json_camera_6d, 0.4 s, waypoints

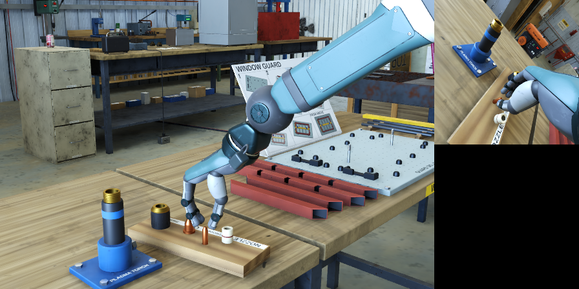R -20 133 880, 0 97 25, -85 -13 52, 16, tips 15 33 124, 21 64 125, 4 65 125. Camera 420, 0 -97 -25
{"arm": {"position": [-0.020, 0.133, 0.880], "rotation": [-0.532, 0.217, -0.819, -0.847, -0.132, 0.515], "gripper": 0.016, "thumb": [0.015, 0.033, 0.124], "index": [0.021, 0.064, 0.125], "middle": [0.004, 0.065, 0.125]}}

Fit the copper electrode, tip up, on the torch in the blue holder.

{"arm": {"position": [-0.021, 0.153, 0.885], "rotation": [-0.535, 0.213, -0.817, -0.845, -0.133, 0.518], "gripper": 0.018, "thumb": [0.015, 0.032, 0.124], "index": [0.021, 0.064, 0.125], "middle": [0.004, 0.063, 0.125]}}
